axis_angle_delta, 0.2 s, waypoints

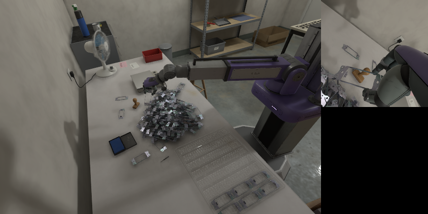R 820 -217 174, 10 -26 -96, 91 -36 19, 15, tips 15 22 122, 14 72 123, 7 33 77, -8 30 69, -18 31 62. Base. Camera 891 629 819, -12 -73 -68, -97 24 -9

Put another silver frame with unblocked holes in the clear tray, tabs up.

position: 3.4 6.0 -0.4; rotation: -0.84 0.26 0.48 13.3; gripper: 0.0; thumb: 0.1 0.6 -0.1; index: 0.1 -0.8 -0.1; middle: 0.0 0.0 0.1; ring: -0.1 0.0 -0.1; little: 0.1 0.0 0.2
base: 0.0 0.0 0.0
